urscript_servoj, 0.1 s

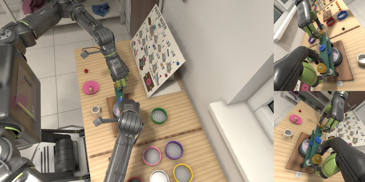R joints 80 51 -79 112 97 -58 -19, 423 -95 161, 0 3 -100, 22 97 3, 38, tips 15 20 124, 24 74 125, 6 73 125, -10 40 66, -21 39 60. L joints 85 49 -85 115 91 -53 -6, 424 78 160, 1 -3 -100, -33 94 -3, 38, tips 16 -20 124, 24 -73 126, 6 -73 125, -10 -40 66, -22 -39 59. Torso joints 384. Base. Camera 366 -435 916, 15 51 -85, 97 -26 2
servoj([1.3933, 0.8832, -1.3757, 1.9630, 1.7004, -1.0195, -0.3320]) # right
rq_move(154) # right
set_thumb([0.015, 0.020, 0.124]) # right
set_index([0.024, 0.074, 0.125]) # right
set_middle([0.006, 0.073, 0.125]) # right
set_ring([-0.010, 0.040, 0.066]) # right
set_little([-0.021, 0.039, 0.060]) # right
servoj([1.4798, 0.8593, -1.4897, 2.0135, 1.5821, -0.9311, -0.1007]) # left
rq_move(154) # left
set_thumb([0.016, -0.020, 0.124]) # left
set_index([0.024, -0.073, 0.126]) # left
set_middle([0.006, -0.073, 0.125]) # left
set_ring([-0.010, -0.040, 0.066]) # left
set_little([-0.022, -0.039, 0.059]) # left
set_torso([0.384])
set_base([0.000, 0.000, 0.0000])

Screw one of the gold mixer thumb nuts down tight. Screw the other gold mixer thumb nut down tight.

servoj([1.4057, 0.8064, -1.3805, 1.8033, 1.9394, -1.1605, -0.7931]) # right
set_index([0.023, 0.074, 0.125]) # right
servoj([1.4248, 0.8621, -1.4353, 2.1474, 1.2224, -1.0201, 0.4551]) # left
rq_move(153) # left
set_little([-0.021, -0.038, 0.059]) # left
set_torso([0.385])
set_base([0.000, 0.000, 0.0001])
